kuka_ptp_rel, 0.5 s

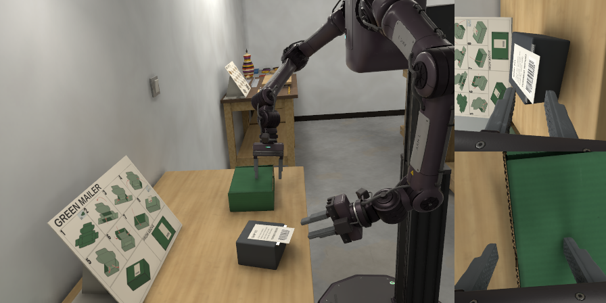R joints 55 23 -95 82 -50 -22 45, 419 2 85, 6 26 -96, 100 2 7, 75. L joints -25 67 -64 85 62 13 -22, 285 402 105, 90 -18 -40, -39 5 -92, 33. Torso joints 929. Base. Camera 301 1274 639, 19 -92 -33, -98 -16 -11

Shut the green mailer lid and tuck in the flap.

R: PTP_REL {A1 0.45, A2 0.46, A3 0.49, A4 1.24, A5 -1.02, A6 -0.27, A7 0.81}
R: GRIP(75.1)
L: PTP_REL {A1 1.58, A2 -1.14, A3 0.23, A4 -0.98, A5 -2.01, A6 -0.44, A7 -1.74}
